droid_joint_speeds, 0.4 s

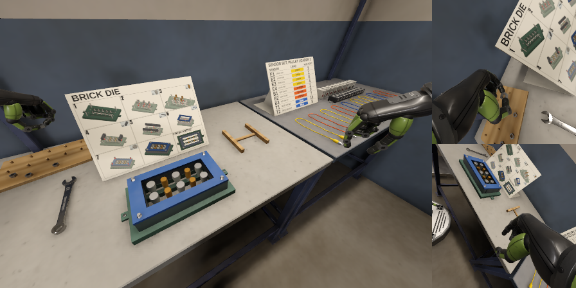R joints 100 78 -67 96 119 -92 -32, 401 -356 201, 0 0 -100, 50 87 0, 19, tips 15 23 124, 15 71 126, 7 43 74, -10 40 66, -21 40 60. L joints 107 72 -81 65 94 -80 -17, 515 540 182, 0 1 -100, -99 17 0, 5, tips 18 -31 107, 18 -59 108, 6 -44 63, -10 -41 57, -22 -41 51. Torso joints 308. Base. Camera 108 0 439, 78 0 -62, 0 -100 0

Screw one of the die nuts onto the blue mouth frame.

[0.00, 0.00, 0.00, 0.00, 0.00, 0.00, 0.00, 0.80, 0.000, 0.000, 0.000, 0.000, 0.000, 0.000, 0.000, 0.000, 0.000, 0.000, 0.000, 0.000, 0.000, 0.000, 0.000, 0.13, 0.41, 0.09, 1.43, -0.44, -0.30, 1.61, 1.00, 0.000, 0.000, 0.000, 0.000, 0.000, 0.000, 0.000, 0.000, 0.000, -0.002, -0.003, -0.003, 0.000, 0.000, 0.000, 0.000, 0.000, 0.000, 0.000]
